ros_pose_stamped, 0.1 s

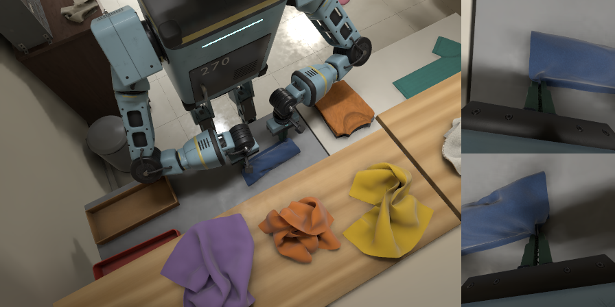R 267 -63 15, 0 0 -100, 0 -100 0, 4. L 258 121 15, 20 -1 -98, -1 -100 1, 3. Base. Camera 610 -234 1045, -35 13 -93, 47 88 -6
right_pose: {position: {x: 0.2670, y: -0.0634, z: 0.0154}, orientation: {x: 1.000, y: -0.001, z: 0.001, w: 0.000}}
right_gripper: {position: 0.0040}
left_pose: {position: {x: 0.2584, y: 0.1206, z: 0.0147}, orientation: {x: 0.995, y: -0.006, z: 0.102, w: 0.004}}
left_gripper: {position: 0.0032}
base: {forward: 0.0000, left: 0.0000, turn_left: 0.000}

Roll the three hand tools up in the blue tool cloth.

right_pose: {position: {x: 0.2682, y: -0.0636, z: 0.0227}, orientation: {x: 1.000, y: -0.004, z: 0.013, w: 0.002}}
right_gripper: {position: 0.0044}
left_pose: {position: {x: 0.2595, y: 0.1180, z: 0.0244}, orientation: {x: 0.995, y: -0.005, z: 0.102, w: 0.002}}
left_gripper: {position: 0.0039}
base: {forward: 0.0001, left: 0.0000, turn_left: 0.000}
